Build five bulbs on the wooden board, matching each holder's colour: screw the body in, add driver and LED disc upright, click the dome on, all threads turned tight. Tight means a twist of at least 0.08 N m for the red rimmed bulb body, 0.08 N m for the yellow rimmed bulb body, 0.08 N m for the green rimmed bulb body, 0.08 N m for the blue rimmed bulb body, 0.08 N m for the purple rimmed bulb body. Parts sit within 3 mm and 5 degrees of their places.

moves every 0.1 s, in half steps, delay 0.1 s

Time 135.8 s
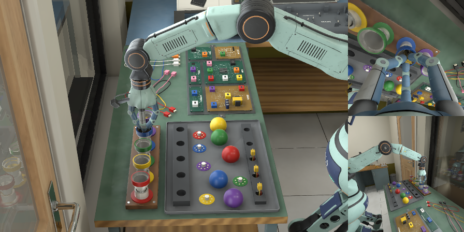C534 R473741594500600500500500600007t500493646i511507646m488506646e554648583

R500496500t500499500i501501500m499500500
R500490500t500497500i503502500m497501500
R500484500t500495500i504502500m496502500
R500476500t500483500i512507500m488508500
R506472499i509505500m491506500
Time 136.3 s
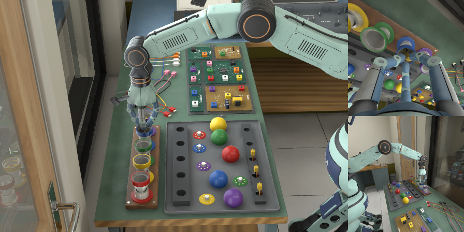C534 R473738594500600500500500600020t500485646i517510646m483509647e555647583

R539472491i505503500m495504500
R577476481
R600484477
R608498475
R608506475
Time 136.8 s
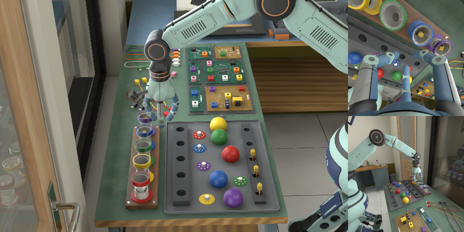C534 R493733589499600500500500600036t500474646i522513646m478513646e568626580

R608508475
R608508475
R608510475
R608512475
R606514476
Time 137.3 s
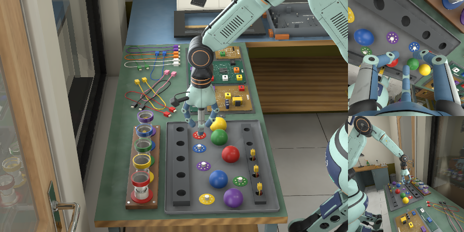C534 R520735583499600500500500600036t500474646i522513646m478513646e582614577

R608514475
R606516476
R604522477
R598528478
R569532483
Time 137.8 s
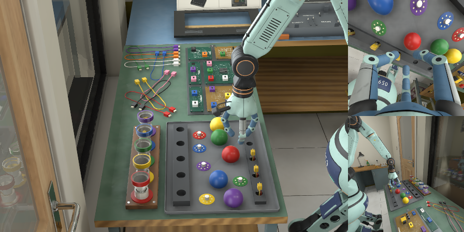C534 R549740576499600500500500600036t500474646i522513646m478513646e597605574

R536534491
R514524496
hold
R502500499
hold
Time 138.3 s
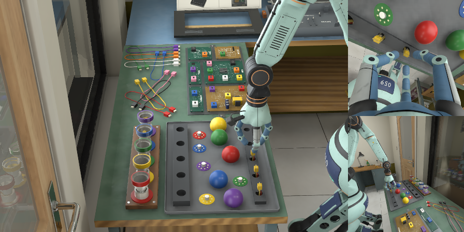C534 R557746574500600500500500600036t500474646i522513646m478513646e596605573

R500502500t500504500i497498500m504497500
R498516501
R498530501t500504500i497498500m504497500
R500528500t500504500i497498500m504498500
R500518500t500504500i497498500m504498500
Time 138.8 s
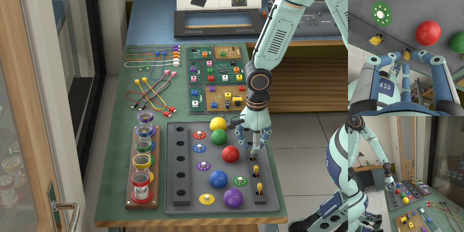C534 R557750574500600500501500600027t500478646i519511646m481510647e593607573

R500508500t500504500i497498500m504498500
R500504500t500504500i497498500m504498500
Rt500504500i497498500m504498500
Rt500504500i497498500m504497500
Rt500504500i496498500m505497500
